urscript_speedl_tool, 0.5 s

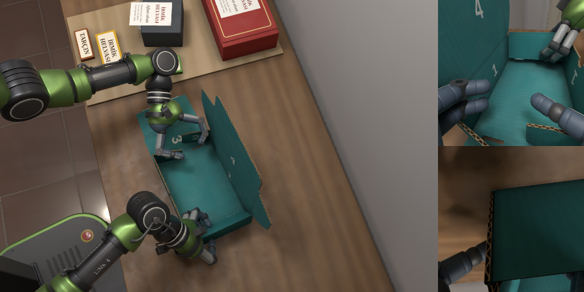R -22 1182 217, 42 87 24, -42 -5 91, 27, tips 0 -21 130, 12 25 131, -12 21 132. L -64 1135 414, 62 32 -72, -78 15 -60, 45, tips 0 31 129, 12 -30 131, -12 -32 131. Base. Camera 1208, 0 94 35, 100 0 0

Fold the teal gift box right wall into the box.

speedl(in_tool([0.000, -0.009, 0.001, 0.00, 0.00, 0.00]), a=5) # right
rq_move(255) # right
set_thumb([0.000, 0.037, -0.019]) # right
set_index([0.000, -0.030, -0.014]) # right
set_middle([0.000, -0.028, -0.015]) # right
speedl(in_tool([0.000, 0.000, 0.000, 0.00, 0.00, 0.00]), a=5) # left
rq_move(166) # left
set_thumb([0.000, 0.000, 0.000]) # left
set_index([0.000, 0.000, 0.000]) # left
set_middle([0.000, 0.000, 0.000]) # left
set_base([0.000, 0.000, 0.000])
